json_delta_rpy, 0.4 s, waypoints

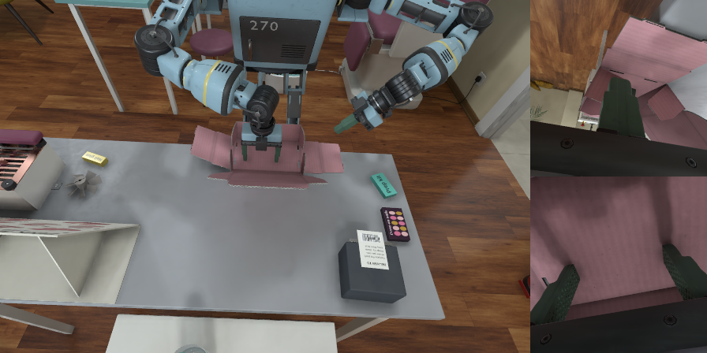R 493 -42 35, 0 0 -100, 0 100 0, 87. L 414 199 96, 9 -68 -73, 99 12 1, 0. Base. Camera 1061 -42 693, -60 2 -80, -3 100 4

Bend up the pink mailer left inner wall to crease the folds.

{"right": {"position": {"x": -0.1, "y": -0.8, "z": -11.8}, "rotation": {"roll": -0.1, "pitch": 0.2, "yaw": 0.0}, "grip": 0.80}, "left": {"position": {"x": -16.0, "y": 44.7, "z": -39.2}, "rotation": {"roll": -6.7, "pitch": -0.5, "yaw": 14.5}}, "base": {"forward": 0.0, "left": -0.1, "turn_left": 0.0}}
